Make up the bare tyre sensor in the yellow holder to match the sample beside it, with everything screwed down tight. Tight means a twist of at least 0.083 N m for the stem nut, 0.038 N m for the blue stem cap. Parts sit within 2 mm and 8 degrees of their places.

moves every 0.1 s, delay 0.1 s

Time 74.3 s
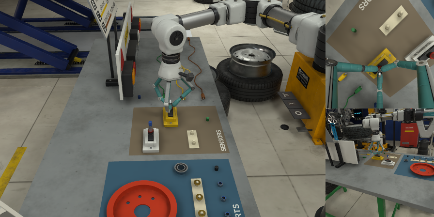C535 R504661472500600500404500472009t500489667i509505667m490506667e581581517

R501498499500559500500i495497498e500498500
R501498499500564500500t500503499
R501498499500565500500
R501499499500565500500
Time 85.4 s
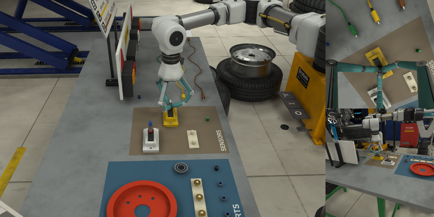C535 R504661472500600500551500414008t500490666i509506667m491505667e581581517

R501499499500526500500
R501499499500526500500
R501499499500526500500
R501499499500526500500
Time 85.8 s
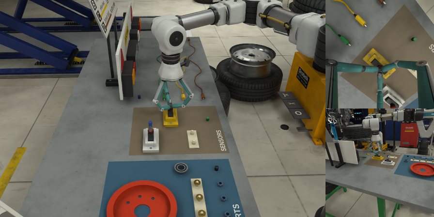C535 R504661472500600500522500402009t500490666i510505667m491506667e581581517

R501499499500526500500
R502500499500526500500t500508496i488498494m511490492
R501500499500525500500i488499494
R501500499500525500500m510488492
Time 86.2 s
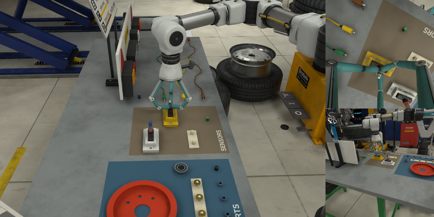C535 R504661472500600500490500401008t500490666i508504666m491507667e581582517

R501499500501525500500t500509495i488497493
R501499499501526500500t500508496i489498494
R501499499500528500500
R501500499500530500500t500509495i486497493m511489492
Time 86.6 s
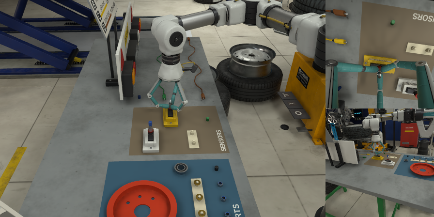C535 R504661472500600500460500408008t500490666i508505666m491506666e581582517

R502500499500531500500t500511494i485496492m512488491e500497500
R502500499500529500500t500512493i483495490m514486490
R502500499500520500500
R502500499
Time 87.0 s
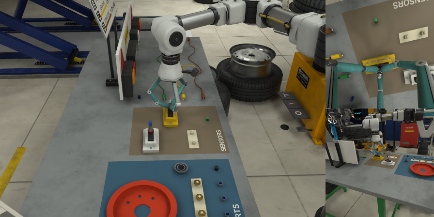C535 R504661472500600500430500428008t500490666i509505666m492507666e581581517

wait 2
R502499499t500509495i486496493m511489493
Rt500503498i495499498m504496498
R502498499t500499500i500500501m500500501
Rt500499500i501500500m499500500
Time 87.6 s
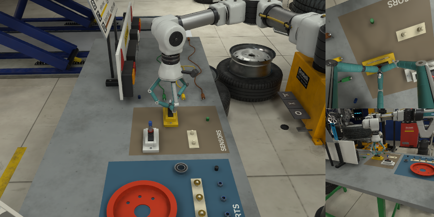C535 R504661472500600500427500432008t500490666i509505667m492507667e581581517

R502496499t500498500i502501500m498501500
R501494499t500498500m498501500
R501491499t500494500i505504500m495502500
R501488498m495501500
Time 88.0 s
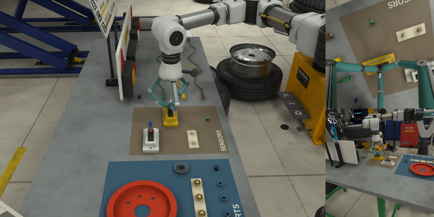C535 R504661472500600500427500432013t500487666i511505667m490509667e581581517

R501481498
R501473499t500499500m498500500
R501464499t500500501
R500458499
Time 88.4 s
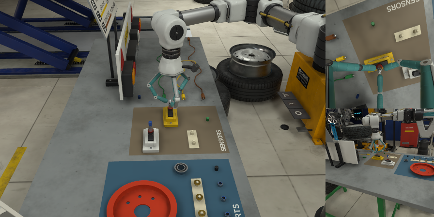C535 R504655472500600500427500432023t500482667i515509667m485510667e581580517

R501460499
R501467499
R501479499
hold
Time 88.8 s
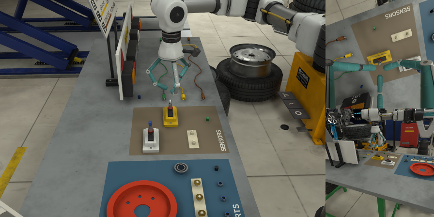C535 R504642472500600500427500432023t500482668i515509667m485510667e581578517

hold
hold
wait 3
Rt500496504i503502504m497501504
Rt500480519i516510519m484509519
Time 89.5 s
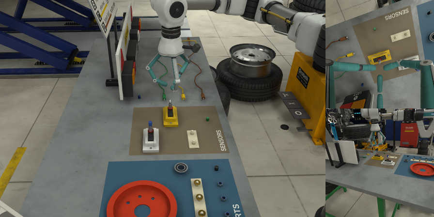C535 R504640472500600500427500432023t500482668i515509667m485510667e580578517

Rt500452530i541524531m459523531
Rt500437525i551529526m450529526
Rt500449511i542524512m458524512
Ri524514501m476514501
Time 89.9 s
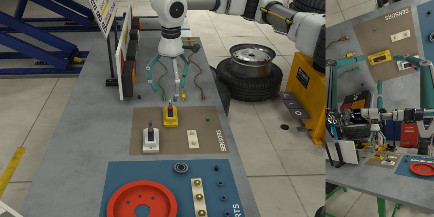C535 R504640472500600500427500432120t500432699i556533699m444533699e580578517

Rt500490499i513507499m487507499
Ri507504499
hold
R500499501500499501500t500506500i494496500m506497500
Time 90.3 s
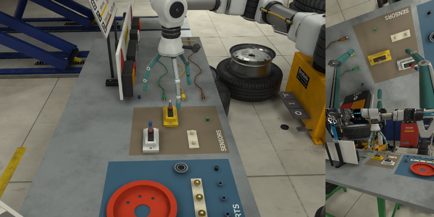C535 R504640472500600500427500432175t500404700i584548699m417548700e580578517

R498499504501497501500t500511500i489494500m510494500
R496499507501493502500t500511500i490494500m509495500
R495498509501487503500t500511500i490495500m509495500
R494498510502483504500t500511500i490494500m509495500
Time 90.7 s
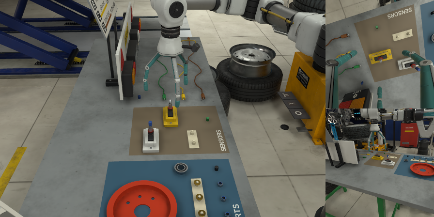C535 R503640474499600500431499428155t500416700i572542700m427542700e581578517

R495498510502480505500t500511500i490494500m509495500
R494499510503479505500t500511500i490494500m509495500
R494499510503478505500t500511500i490494500m509495500
R493500511504478505500t500511500i490494500m509495500
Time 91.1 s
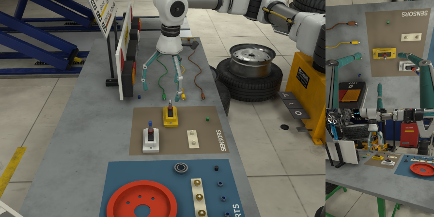C535 R500640478493600502450498413126t500431700i559534700m439535700e583578517

R492500514504478505500t500511500i490494500m509495500
R489502519505479505500t500511500i490494500m509494500
R486503523505479505500t500511500i490494500m509494500
R484506525505479505500t500511500i490494500m510494500
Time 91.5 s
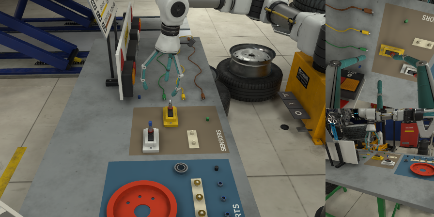C535 R496640484486599504475501403097t500446700i546526700m451528700e586578518

R483508525505478505500t500512500i490494500m510495500
R484511525506478505500t500512500i489494500m510494500
R485513524506479505500t500512500i489494500m511494500
R486517523507479505500t500513500i489494500m511494500
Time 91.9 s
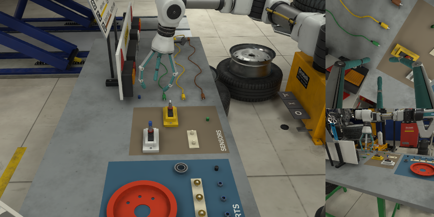C535 R490644493480598506502506400067t500461700i533519700m463521700e588579519

R486519521507479504500t500513500i489494500m511494500
R487521520507479504500t500513500i489494500m511494500
R487522519507480504500t500513500i489494500m511493500
R489520518506484504500t500506500i495497500m511493500
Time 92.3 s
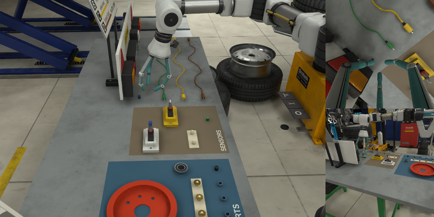C535 R484651501474596507526514405034t500478700i519511700m477513700e589580519

R491517515505488503500t500505500i495497500m505497500
R493511510503493502500t500502499i499499499
R497506505t500507498i492496498m506497498
Rt500501500i499499500m503498500
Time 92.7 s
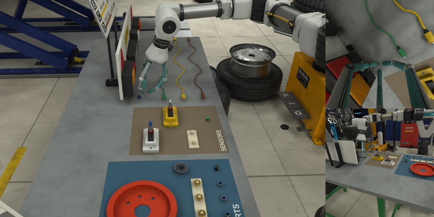C535 R480657507470595508539520410019t500485699i513508699m485509700e590581519

Rm502499500
hold
hold
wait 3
R496501499501497500500
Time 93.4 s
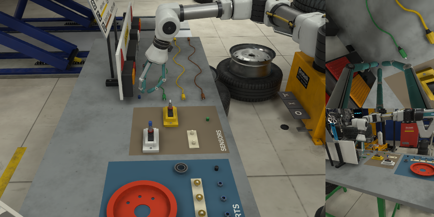C535 R480658507470595508539521410015t500486700i512507699m488507700e590581519

R492504499502495501500
R487508498503494501500
R486510498503495501500
R489510498e487500497
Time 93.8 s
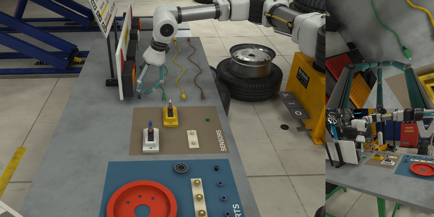C535 R477660507468594509544523413015t500486700i512507699m488507700e588581518

R494509499
R497507499
R499506499
R500504499
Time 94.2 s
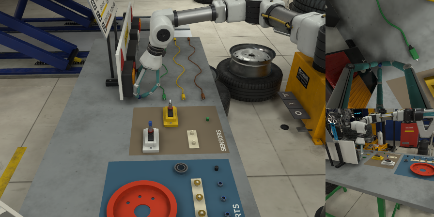C535 R474663507468594509545524414015t500486700i512507699m488507700e584581518

hold
hold
R501499499500499500500
hold
R501499499i501501501
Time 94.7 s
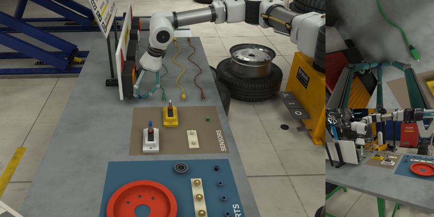C535 R474664507468594509545524414015t500486700i512506699m488507700e584582518

hold
Ri501502501
hold
Ri502502501
Rt500503500i498500501m503499500
Rt500506500i496498500m505497500
Ri496498500
Rt500501500i499500500m501499500
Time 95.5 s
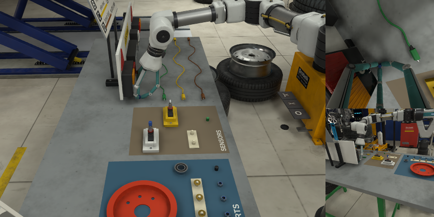C535 R474664507468594509546524414010t500489700i510506700m490506700e584582518

Rt500504498i495497498m506497497
Rt500508496i491495496m510494495
Rt500508497
Rt500506498m508495497
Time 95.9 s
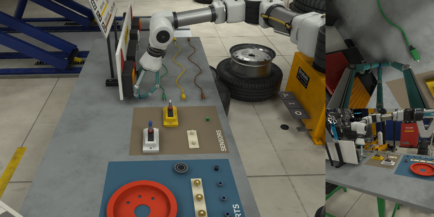C535 R474664507468594509546524414007t500491699i509505699m491505699e584582518

hold
hold
R502495499
R504492499t500505498i493496497m507496497
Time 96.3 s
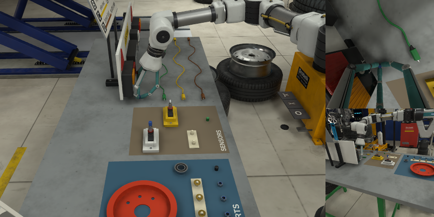C535 R474665507468594509546524414007t500491699i508505699m491505699e584582518

R506489499t500504499i494497498m506497498
R508487499
R512481499
R518474498
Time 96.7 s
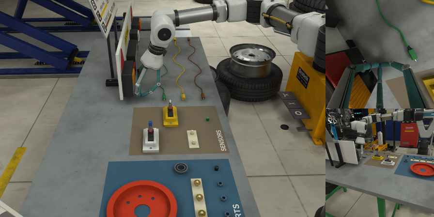C535 R475662507468594509546524414007t500491699i509505699m491505699e586581518

R524466493
R529461488500499500500
R527461480500491500500
R523464474500480500500
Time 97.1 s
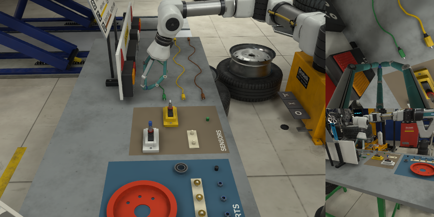C535 R482652505467594509546524414007t500491699i509505699m491505699e593579520

R519468471500465499500
R518472470500453499500
R519477468500446499500
R521483467499444500500
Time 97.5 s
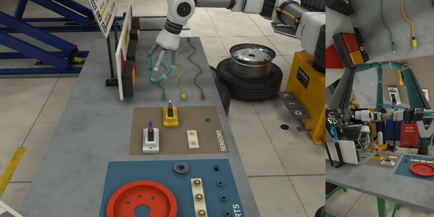C535 R490640495467594498573524436007t500491699i509505699m491505699e600578521

R522490465499443500500
R523495465499443500500
R521500465500443500500
R518504467500445500500i494498498
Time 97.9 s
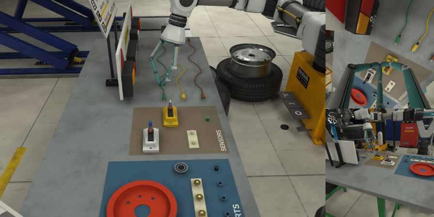C535 R497636482476594477597524497007t500491699i509505699m491505699e601578521

R512508476500452500500i493497498
R507510486500462500500
R503507494500477500500i494497498
R502503497500489500500
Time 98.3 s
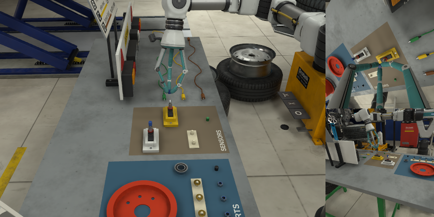C535 R503639473493594468582524552007t500491699i508505699m491505699e594579520

R501500499
hold
hold
hold
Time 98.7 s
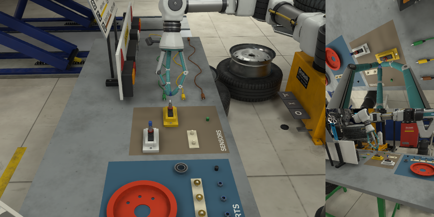C535 R503640472497594467576524560007t500491699i509505699m491505699e592579519

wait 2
R501498498502491503500
R501498498505480506500
R501498497508466509500
R501499496510457511500e491498499
